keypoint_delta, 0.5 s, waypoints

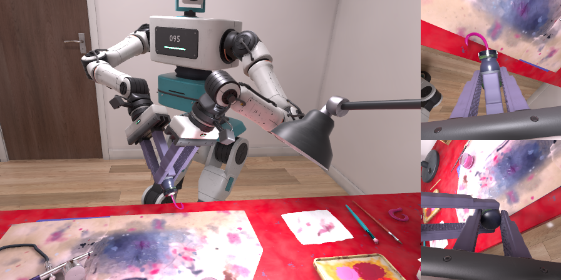R -96 353 621, 40 67 -62, -67 68 31, 33. L -91 354 617, -48 88 6, -63 -29 -72, 33. Camera 454, 2 38 93, 100 -5 0

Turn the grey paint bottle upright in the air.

R500500500494506503506494497 L500500500506503507494497493
